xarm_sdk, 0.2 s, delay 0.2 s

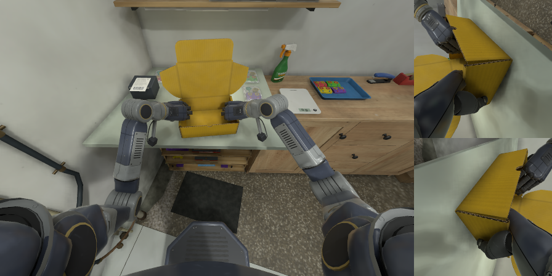R 601 -107 25, 70 -10 -70, 0 99 -14, 4, tips 15 43 122, 20 62 124, 5 63 124, -12 62 122, -28 64 109. L 577 143 41, 69 20 -70, -17 98 12, 14, tips 16 -54 121, 21 -84 126, 4 -81 125, -12 -80 122, -28 -88 109. Base. Camera 106 1 505, 60 1 -80, 2 -100 0
right.set_servo_cartesian([601.1, -107.3, 25.2, -169.0, 44.2, -172.1])
right.set_gripper_position(40)
right.move_thumb(14.7, 43.0, 122.2)
right.move_index(20.0, 62.2, 124.3)
right.move_middle(5.2, 62.8, 123.6)
right.move_ring(-11.7, 62.3, 121.8)
right.move_little(-27.7, 63.7, 109.4)
left.set_servo_cartesian([577.3, 142.6, 40.7, 170.4, 45.1, -177.1])
left.set_gripper_position(125)
left.move_thumb(16.0, -53.6, 121.5)
left.move_index(20.7, -84.4, 125.7)
left.move_middle(4.1, -81.1, 124.8)
left.move_ring(-12.5, -80.4, 121.6)
left.move_little(-27.7, -88.4, 109.5)
base.move(0.0, 0.0, 0.0)

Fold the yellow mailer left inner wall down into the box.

right.set_servo_cartesian([602.5, -106.9, 20.6, -168.5, 45.6, -171.9])
right.set_gripper_position(0)
right.move_thumb(18.5, 69.7, 107.4)
right.move_index(19.9, 49.3, 119.3)
right.move_middle(4.4, 56.1, 121.0)
right.move_ring(-11.9, 57.6, 119.7)
right.move_little(-28.2, 62.9, 109.4)
left.set_servo_cartesian([577.4, 149.8, 44.5, 170.5, 45.4, -177.1])
left.set_gripper_position(0)
left.move_thumb(17.1, -70.2, 112.8)
left.move_index(20.7, -71.3, 124.5)
left.move_middle(4.1, -71.8, 122.9)
left.move_ring(-12.5, -80.6, 121.6)
left.move_little(-27.6, -88.9, 109.5)
base.move(0.0, 0.1, 0.0)
